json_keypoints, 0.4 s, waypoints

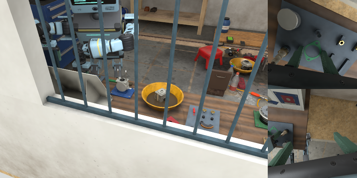R 435 -284 167, -1 -1 -100, 0 -100 1, 110. L 445 -86 21, 0 0 -100, 21 98 0, 47. Base. Camera 1686 266 846, -80 0 -60, 0 100 -1
{"right": {"points": [436.2, -283.0, 286.8, 435.1, -218.8, 166.4, 435.1, -348.7, 167.2]}, "left": {"points": [444.6, -86.3, 140.9, 451.7, -53.4, 20.9, 437.7, -119.2, 20.9]}, "base": [0.0, 0.0, 0.000]}

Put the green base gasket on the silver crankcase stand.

{"right": {"points": [436.5, -283.0, 286.6, 435.3, -218.8, 166.2, 435.3, -348.8, 167.0]}, "left": {"points": [445.5, -86.0, 140.9, 451.7, -56.9, 20.9, 439.4, -115.1, 20.9]}}
